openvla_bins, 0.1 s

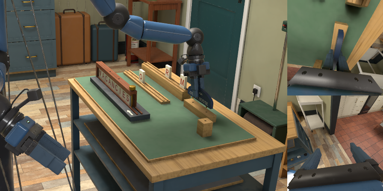R -184 143 942, 78 61 13, 8 11 -99, 94. L 218 -8 1695, 8 99 12, 90 -13 41, 16. Base. Camera 720, 4 -92 -38

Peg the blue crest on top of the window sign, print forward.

128 128 128 128 128 128 255 113 121 123 129 128 128 0 128 128 128
